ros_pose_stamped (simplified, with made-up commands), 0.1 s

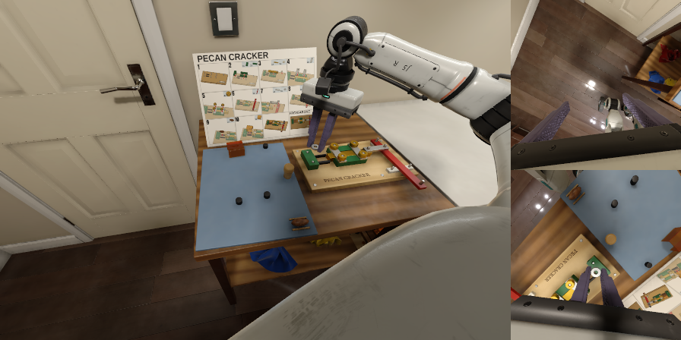R 434 -407 99, 0 0 -100, 95 31 0, 23. L 347 349 190, 0 0 -100, 33 -94 0, 128. Base. Head -29 46. Camera 140 -40 444, 61 -34 -72, -49 -87 0
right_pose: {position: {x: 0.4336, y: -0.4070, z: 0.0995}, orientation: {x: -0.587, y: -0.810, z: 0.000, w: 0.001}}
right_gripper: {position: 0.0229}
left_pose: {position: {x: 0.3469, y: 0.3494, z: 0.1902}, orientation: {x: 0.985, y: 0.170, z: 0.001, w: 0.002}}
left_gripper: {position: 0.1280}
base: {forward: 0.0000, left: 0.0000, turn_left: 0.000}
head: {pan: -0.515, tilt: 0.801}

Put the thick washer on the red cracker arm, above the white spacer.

right_pose: {position: {x: 0.4271, y: -0.4591, z: 0.0995}, orientation: {x: -0.583, y: -0.812, z: 0.000, w: 0.001}}
right_gripper: {position: 0.0093}
left_pose: {position: {x: 0.3469, y: 0.3494, z: 0.1903}, orientation: {x: 0.986, y: 0.170, z: 0.001, w: 0.001}}
